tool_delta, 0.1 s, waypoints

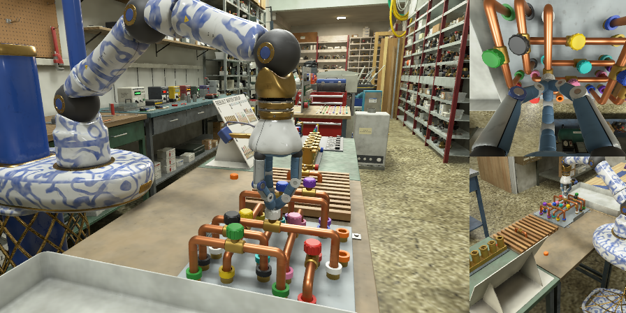R 68 221 552, 0 100 0, 74 0 67, 0, tips 0 -7 147, 7 4 147, -6 4 147. Base. Camera 338, 0 24 97, 100 1 0

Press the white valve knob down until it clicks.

R500500514500499499508t500518489i479488484m522486483 B500500500
